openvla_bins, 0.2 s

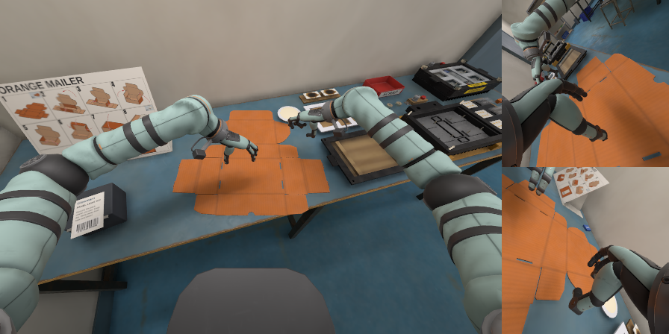R 174 -123 625, -12 50 86, -85 -49 17, 31, tips 13 9 91, 13 70 91, 5 37 63. L -34 -24 544, 0 56 83, -99 14 -9, 70, tips 13 2 105, 18 -81 106, 4 -81 105. Base. Head 0 46. Camera 552, 0 -56 -83

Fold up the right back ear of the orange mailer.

127 137 142 128 128 128 99 128 128 128 128 128 128 128 128 128 129 133 140 128 128 128 221 128 128 128 128 128 128 128 128 128 128 128 128 128 128
